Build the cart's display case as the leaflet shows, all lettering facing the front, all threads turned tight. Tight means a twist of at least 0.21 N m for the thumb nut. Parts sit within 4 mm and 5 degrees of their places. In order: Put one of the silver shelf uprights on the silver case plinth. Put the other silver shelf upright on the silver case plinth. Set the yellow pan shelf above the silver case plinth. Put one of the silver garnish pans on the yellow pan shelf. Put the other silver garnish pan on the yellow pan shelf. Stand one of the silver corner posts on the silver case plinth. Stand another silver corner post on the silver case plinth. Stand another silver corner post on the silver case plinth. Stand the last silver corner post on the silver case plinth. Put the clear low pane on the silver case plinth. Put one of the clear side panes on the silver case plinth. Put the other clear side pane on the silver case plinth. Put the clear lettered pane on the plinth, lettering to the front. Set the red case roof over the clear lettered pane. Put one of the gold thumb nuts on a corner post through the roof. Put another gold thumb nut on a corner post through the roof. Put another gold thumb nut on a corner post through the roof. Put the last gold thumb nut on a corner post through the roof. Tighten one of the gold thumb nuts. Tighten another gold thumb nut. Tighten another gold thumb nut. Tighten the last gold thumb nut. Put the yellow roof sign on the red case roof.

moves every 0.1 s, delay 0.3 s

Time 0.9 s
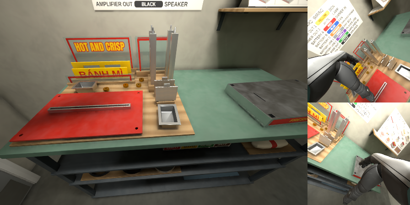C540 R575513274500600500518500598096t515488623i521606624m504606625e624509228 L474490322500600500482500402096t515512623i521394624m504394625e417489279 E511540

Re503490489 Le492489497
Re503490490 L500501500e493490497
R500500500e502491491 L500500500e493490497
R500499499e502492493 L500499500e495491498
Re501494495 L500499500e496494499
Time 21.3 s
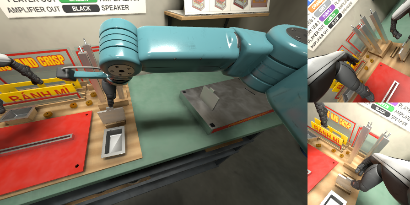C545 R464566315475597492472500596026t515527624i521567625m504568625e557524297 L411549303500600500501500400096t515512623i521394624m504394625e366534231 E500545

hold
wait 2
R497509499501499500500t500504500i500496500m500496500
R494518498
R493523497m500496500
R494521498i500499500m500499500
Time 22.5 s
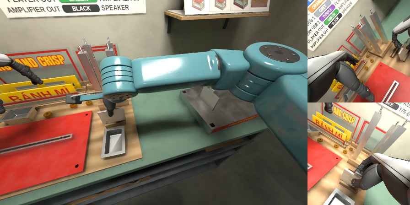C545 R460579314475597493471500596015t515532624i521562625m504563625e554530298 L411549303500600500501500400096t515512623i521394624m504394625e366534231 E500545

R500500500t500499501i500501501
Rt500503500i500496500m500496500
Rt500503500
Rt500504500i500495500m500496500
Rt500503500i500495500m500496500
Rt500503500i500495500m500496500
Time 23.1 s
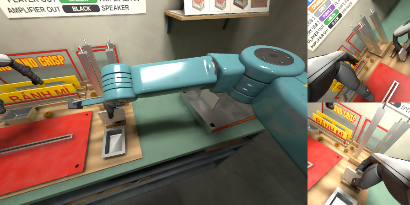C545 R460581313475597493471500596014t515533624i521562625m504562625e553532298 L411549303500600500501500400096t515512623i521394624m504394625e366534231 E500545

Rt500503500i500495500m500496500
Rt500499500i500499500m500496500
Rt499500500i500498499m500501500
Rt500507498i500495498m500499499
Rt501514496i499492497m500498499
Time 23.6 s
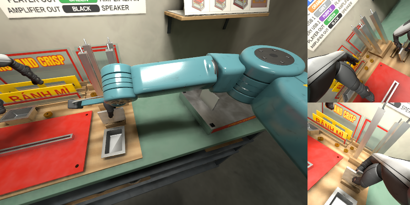C545 R460581313475597493471500596004t515537624i521555626m504556625e553532298 L411549303500600500501500400096t515512623i521394624m504394625e366534231 E500545

Rt502517494i499490496m500495498
hold
Ri499489496
Rm501495498
hold
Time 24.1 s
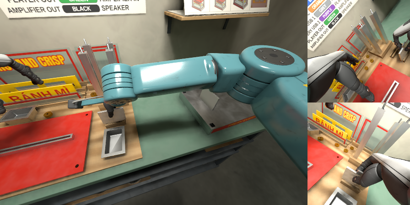C545 R460581313475597493471500596001t515538624i521554625m504555625e553532298 L411549303500600500501500400096t515512623i521394624m504394625e366534231 E500545

hold
R500486500
R501473501500501499500
R507468504503503497500
R514472508507506495500
R525478515509510494500
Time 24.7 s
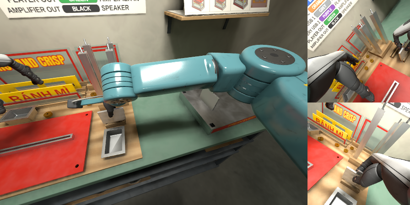C545 R460579313475597493471500596001t515538624i520554626m505555625e553531298 L411549303500600500501500400096t515512623i521394624m504394625e366534231 E500545

R534484521510512492500e511478495
R542489525510513492500
R545492527509513493500
R547495528507513494500
R548496528505513495500e525494497
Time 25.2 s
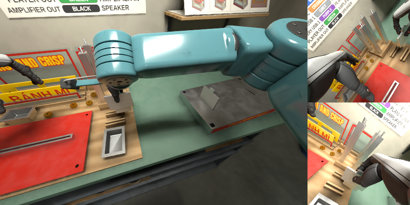C545 R470566320484598508484490598001t515538624i520554626m505555625e556520296 L411549303500600500501500400096t515512623i521394624m504394625e366534231 E500545

R548497527504513496500e528495496
R549499526503512497500e526498496
R549499525503512498500
R549499525502512498500
R550500524502513498500
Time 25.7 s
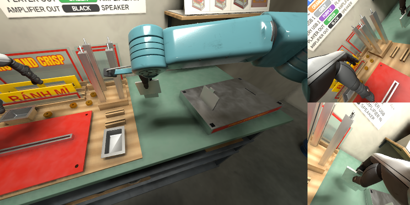C545 R496563336497598522506478597001t515538624i520554626m505555625e569516294 L411549303500600500501500400096t515512623i521394624m504394625e366534231 E500545

R551500522502513499500e526502493
R552500520501513500500e526500491
R553500518501513500500
R554501515501513501500
R554502513500513501500
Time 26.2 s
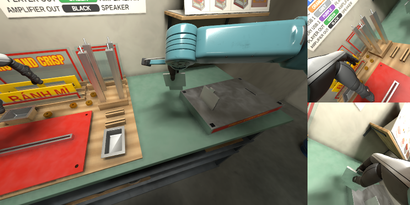C545 R523563349506597525527474593001t515538624i520554626m505555625e584518291 L411549303500600500501500400096t515512623i521394624m504394625e366534231 E500545

R555501510500514502500e526504487
R555501507500514502500e524504487
R556501504501514503500e525505485
R556502503501514504500e524504484
R557501501502514505500
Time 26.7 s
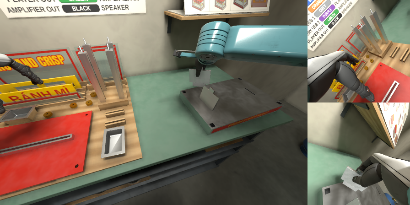C545 R552564357509597524550475583001t515538624i520554626m505555625e598521286 L411549303500600500501500400096t515512623i521394624m504394625e366534231 E500545

R557501500502515506500
R557501499503515508500t502514495m500494497
R556500498504514510500e523507478
R555500497504514511500e520506479
R553501496505514511500e519507478
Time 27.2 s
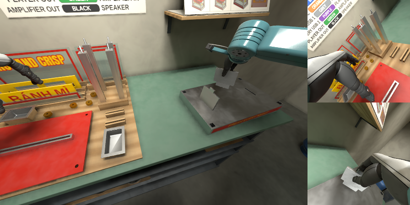C545 R583565359507597524572479566001t515538624i520554626m505555625e612524277 L411549303500600500501500400096t515512623i521394624m504394625e366534231 E500545

R547503496505512510500
R541503496505511510500
R533503497505509509500
R525503497504507507500
R517502498502504504500
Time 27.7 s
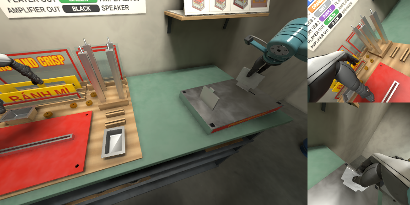C545 R611566358495595531589490545001t515538624i520554626m504554625e623529266 L411549303500600500501500400096t515512623i521394624m504394625e366534231 E500545

R510501499501503502500
R504501499501501501500
hold
R500499500
hold
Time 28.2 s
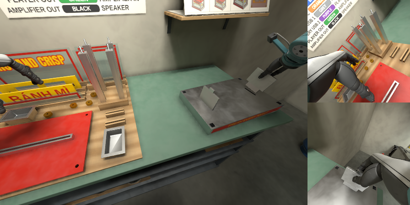C545 R623567357488592537594499534001t515538624i520554626m504554625e626532261 L411549303500600500501500400096t515512623i521394624m504394625e366534231 E500545

hold
hold
R500500500
R500501500501501499500
R500503501501501498500
R500504501501500497500
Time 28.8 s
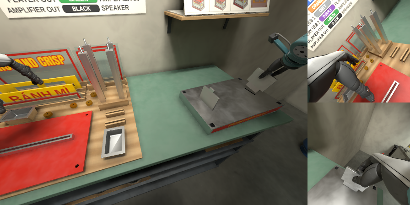C545 R623567357488592537594499534001t515538624i520554626m504554625e626532261 L411549303500600500501500400096t515512623i521394624m504394625e366534231 E500545

R500503500501500497500
R501502500
R501501500501500499500
R500500500
hold
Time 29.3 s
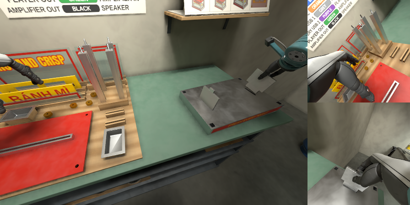C545 R623569358492592539594495533001t515538624i520554626m504554625e627532261 L411549303500600500501500400096t515512623i521394624m504394625e366534231 E500545

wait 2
R500501500
R500502500
R500502499
R500503499
R500504499
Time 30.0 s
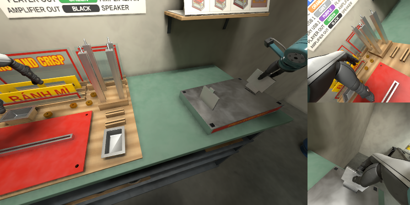C545 R623569358492591540594494533001t515538624i520554626m504554625e627533260 L411549303500600500501500400096t515512623i521394624m504394625e366534231 E500545

R500506499
R501505497
R502503495500500499500
R500502499497500498500
R498503504493500498500
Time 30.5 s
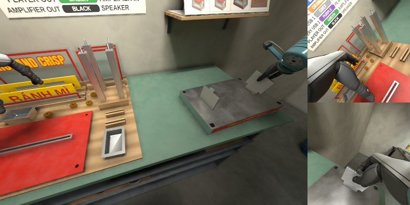C545 R623571357492591540594494533001t515538624i520554626m504554625e627534260 L411549303500600500501500400096t515512623i521394624m504394625e366534231 E500545

R497504508491500497500
R497504509491500497500e487492519
R498503506
R499500502
hold
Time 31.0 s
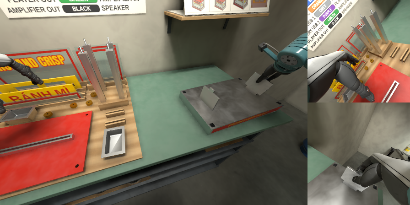C545 R623573358495594533594493534001t516538624i520554626m504554625e625533264 L411549303500600500501500400096t515512623i521394624m504394625e366534231 E500545

hold
hold
R499505500500500498500 L487503513502498495500t500495501i500505501m500506500
R498511499501499496500t501511497i500492497m500496498 L474507527504496490500t500489501i500511501m500511500
R498509500t500504499i500497499m500499499 L465510535505495487500t500489501i500512501m500512500
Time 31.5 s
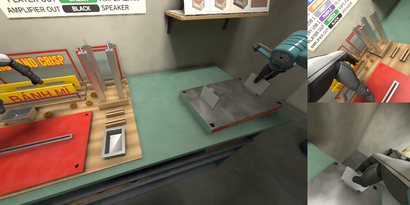C545 R623574359497596528594493534001t516538624i520554626m504554625e623531266 L411549303500600500501500400096t515512623i521394624m504394625e366534231 E500545

R500500499t500499500i500501500m500501500 L463511538507494487500t500487500i500512500m500512500
R500486495m500502500 L461512539508493487500t500488500i500511500m500512500
R500472490499499500500t500498500i500502500m500502500 L460513539508493486500t500488500i500511500m500512500
R499469481498496499500t500498500i500502500m500503500 L460514538508493486500t500487500i500511500m500512500
R498476473496492498500t500495500i500507500m500506500 L462515539509492486500t500488500i500512500m500512500
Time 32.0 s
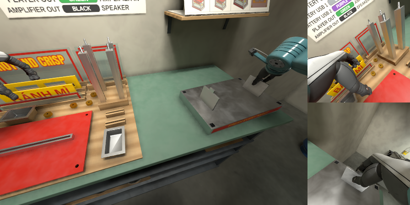C545 R622576359500596529593490535004t516537624i521556626m504555625e623533266 L396553319519598509510507401074t515498624i521409626m504408625e366538228 E500545

R496492463494489498500t500495500i500507499m500506500 L463516539509492486500t500490500i500512500m500512500
R494507457492486498500i500506499 L463518539509491487500t500491500i500512500m500512500
R493519454492486498500i500502500 L464519538510490487500t500491500i500512500m500512500
R492525455492487498500t500499500 L466520536510489488500t500490500i500506500m500505500
R492528456492487499500 L471519532509489490500t500492500i500505500m500505500
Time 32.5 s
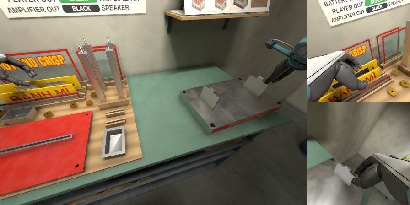C545 R621566344499597523588490547015t515532624i521563626m504562625e629531257 L376561340541587527526517405039t515481624i521427626m504427625e366539232 E500545

R491529457492487499500 L478516525507491492500t500492498i500507498m500504499e505503522
R491530457492488499500 L488509515504495495500t500499500i500502500m500502500
R491529459492489499500 L495503506t500496499i500504499m500502499
R492525464493491499500 Lt501487496i500508497m500504498
R493519472495493499500 Lt500499500i500501500m500501500
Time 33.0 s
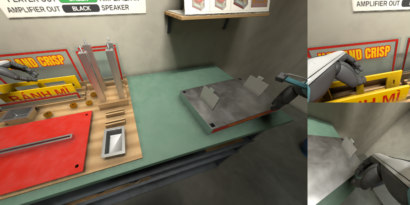C545 R617580320499600509573494568017t515531624i521564626m504563625e636539237 L361570357550574546545523414015t515468624i521439625m504437625e369540244 E500545

R496511485497496500500 Lt500503501i500496501m500499501
hold
hold
hold
R500500500
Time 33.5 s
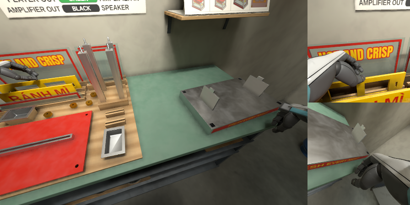C545 R614589305500600500563500577017t515531624i521564626m504563625e637543223 L361570357550573547546524414012t515466624i521440625m504438625e369540246 E500545

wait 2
L500509500
L501519500501500500500
L501523500
L500520500
L500512500
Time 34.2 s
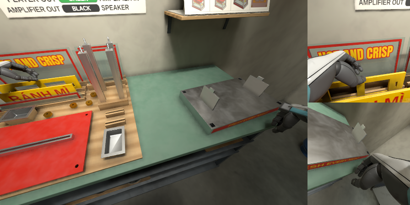C545 R614590305500600500564500577017t515531624i521564626m504563625e637543223 L361571357550573547546524414015t515468624i521438625m504438625e369541246 E500545

hold
hold
Lt500498500i500502500m500503500
Lt500496500i500505500m500505500
Lm500505500
